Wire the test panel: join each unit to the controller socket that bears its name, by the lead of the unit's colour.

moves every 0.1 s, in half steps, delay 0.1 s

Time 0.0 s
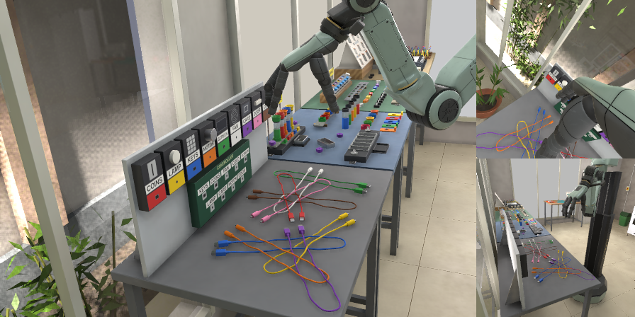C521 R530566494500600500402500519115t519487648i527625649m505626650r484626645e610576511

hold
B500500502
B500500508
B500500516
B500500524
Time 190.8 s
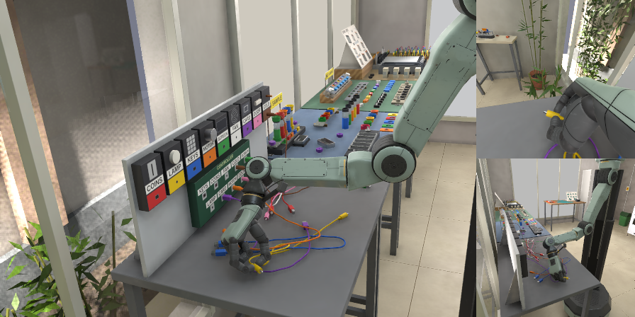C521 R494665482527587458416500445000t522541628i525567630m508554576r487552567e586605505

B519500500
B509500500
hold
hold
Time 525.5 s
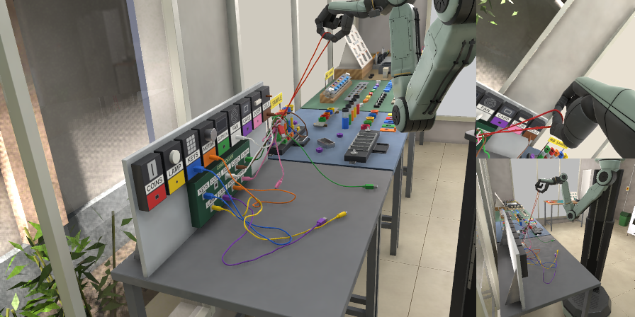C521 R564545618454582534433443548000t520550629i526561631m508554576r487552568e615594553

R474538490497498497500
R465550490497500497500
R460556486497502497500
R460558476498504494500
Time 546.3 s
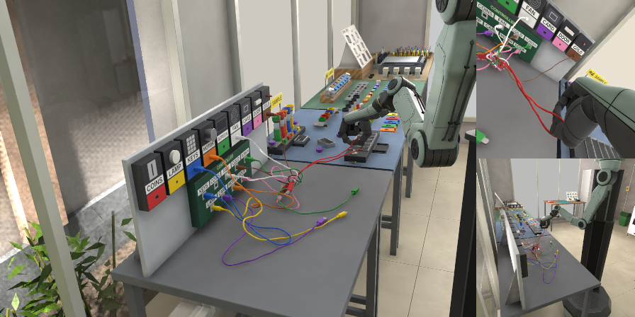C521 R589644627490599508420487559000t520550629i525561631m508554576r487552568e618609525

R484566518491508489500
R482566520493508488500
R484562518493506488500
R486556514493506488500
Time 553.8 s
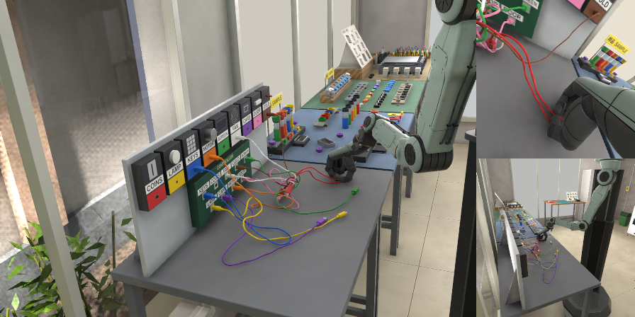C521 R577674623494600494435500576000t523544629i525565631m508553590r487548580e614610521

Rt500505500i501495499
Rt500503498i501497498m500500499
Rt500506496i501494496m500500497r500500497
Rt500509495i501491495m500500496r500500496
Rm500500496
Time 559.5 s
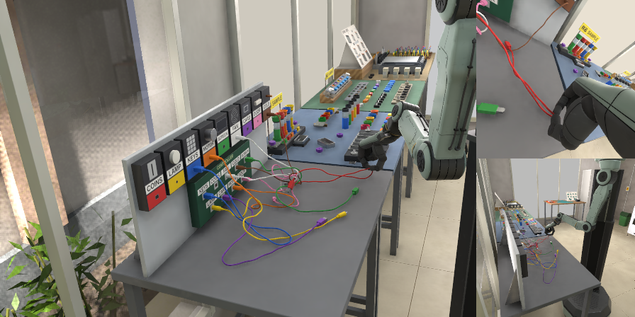C521 R605666621500600499449501586000t523546629i525562631m508554576r487552567e618613512

R490534498
R493522498
R496512498
R499504498
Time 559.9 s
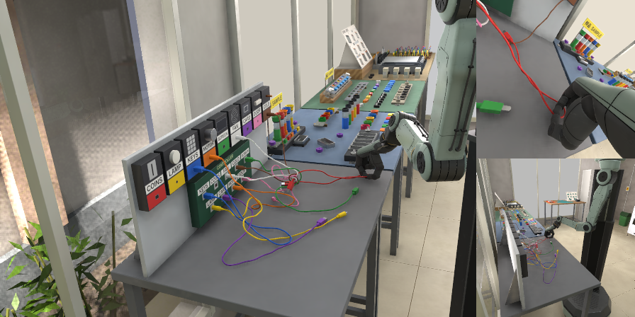C521 R603672620500600499450501587000t523546629i525562631m508554576r487552567e618613511

hold
hold
R500500500
hold
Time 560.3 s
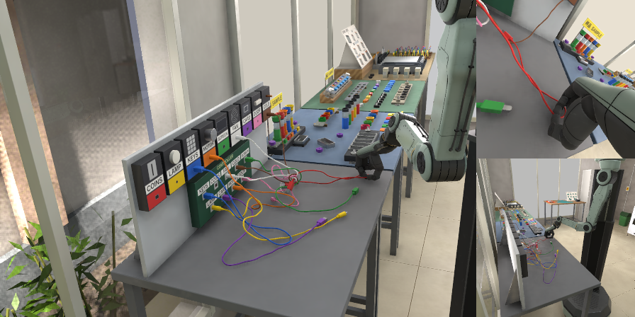C521 R603673620500600499450500587000t523546629i525562631m508554576r487552567e618613511

hold
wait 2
Ri501494496
Rt500502498i500500498m500500502r500499503
Rt500493500i499511500m500499505r500498506
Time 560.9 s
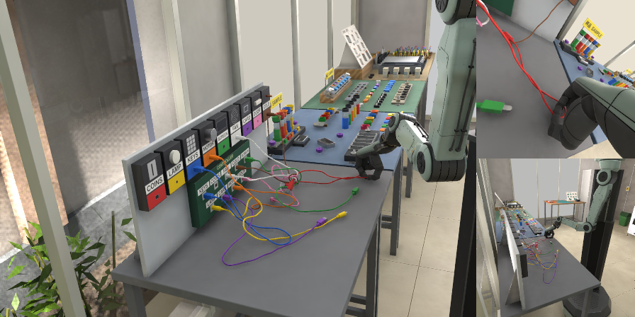C521 R603673620500600499450500586000t523546629i525562630m508554576r487552567e618613511

Rt500487501i498517500m500499511r500496509
Rt500486502i498516500m500499506r500497508
Rt500492500i499508500m500500507r500499506
Rt500498499
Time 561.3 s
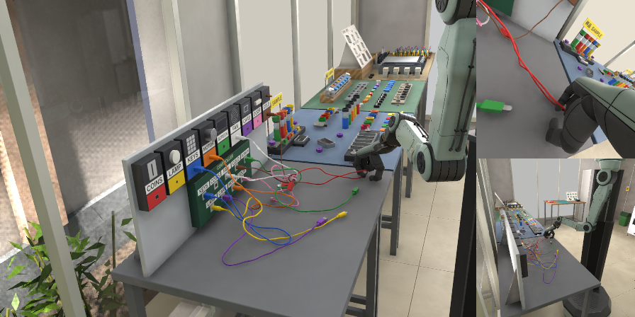C521 R603673620500600499450500586014t522533630i523580630m508552585r487548577e618613511

hold
hold
hold
hold
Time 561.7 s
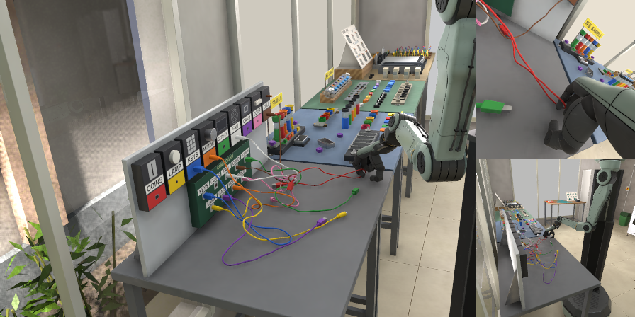C521 R603673620500600499450500586015t522533628i523580630m508553589r487548579e618613511

hold
hold
R500496500
R499488498
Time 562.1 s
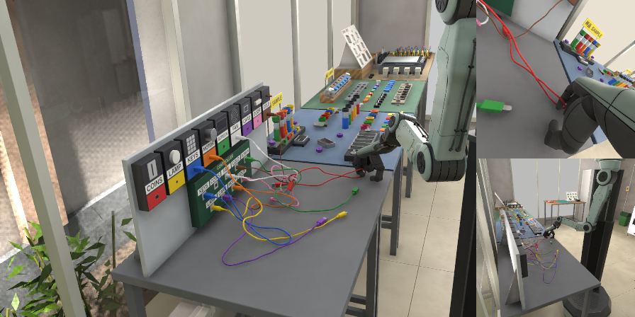C521 R603673620500600499450500586015t522533628i523580630m508553589r487548579e618613511

R500480497502502499500
R499474496
R496466495500498500500
R491460495500496500500
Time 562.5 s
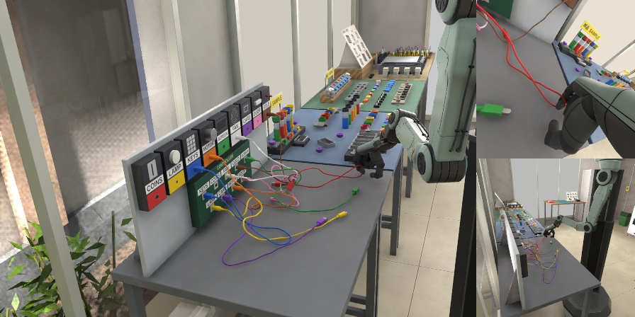C521 R603669619500600500451500587015t522533628i523580630m508553589r487548579e618613509

R478450489500490500500
R465438480499484498500
R454430476499478498500
R444428473498474501500
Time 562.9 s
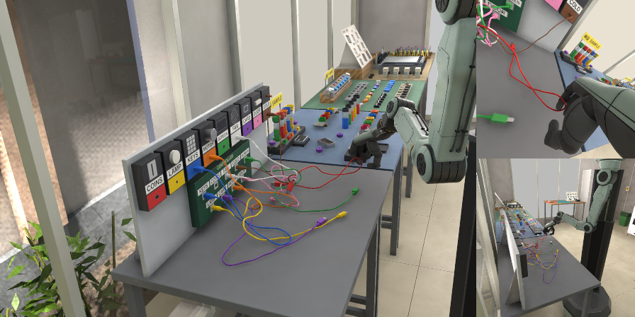C521 R598657617501600501444500583015t522533628i523580630m508553589r487548579e617613509

R432440471498470501500
R419454468498468501500
R407470465498468501500
R398482465498466501500
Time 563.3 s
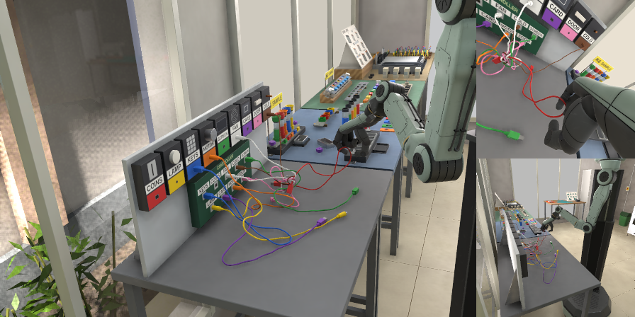C521 R581643609501600501426500567015t522533628i523580630m508553589r487548579e614613511

R395486464498466501500m499500501
R398488465498466501500
R407494465498470501500i500499500
R416500471500474503500
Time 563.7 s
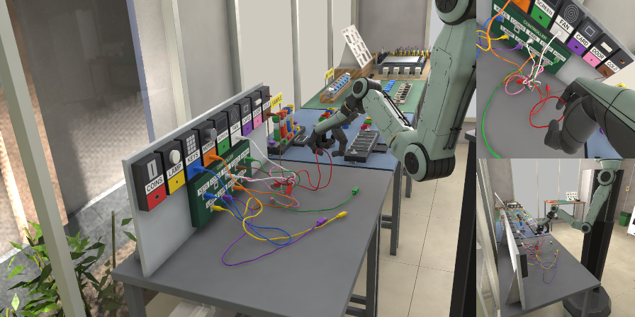C521 R561641602501600500412501548015t522533628i523580630m507552590r487548579e610612514

R430508472500478503500
R446514475498484501500
R463512484498488501500m501500500
R478508489
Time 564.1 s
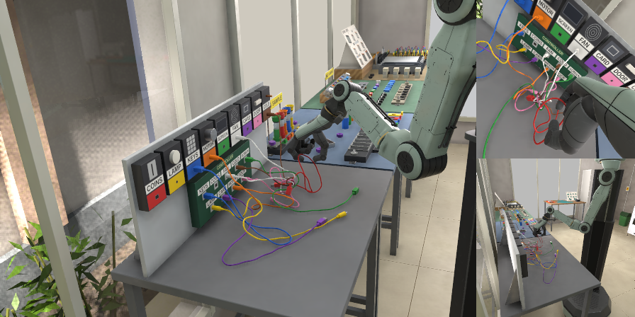C521 R544642595501600500405501532014t522533628i523580630m507552590r487548579e606611515

R491504495500498503500
hold
hold
hold
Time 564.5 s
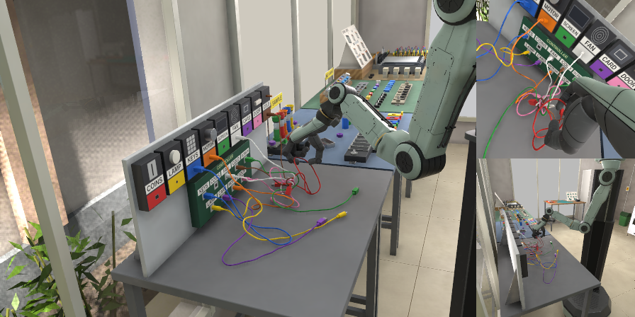C521 R542643594500600500405500530014t522533628i523580630m508552590r487548579e606611515

hold
R509500508500504500500t500497500i499504500
R525504518500510500500t500493500i499508500
R545506530500518500500t500490501i498513500m499500500
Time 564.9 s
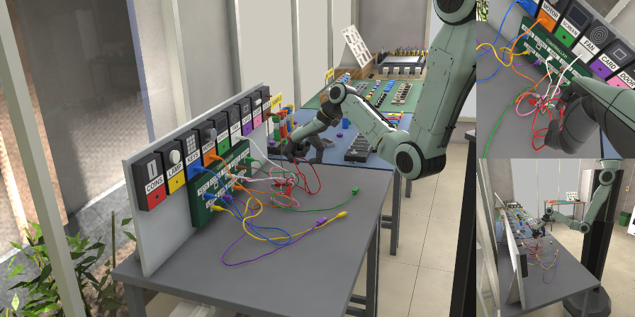C521 R544643596500600500405500532017t522531628i523582631m508552590r487548579e607611515

R560510541500526500500t497490506i496515505
R568512548500532500500t496490512i496514511
R569514547503532500500t497490515i497511515
R560518541504532502500t500491513i500504513
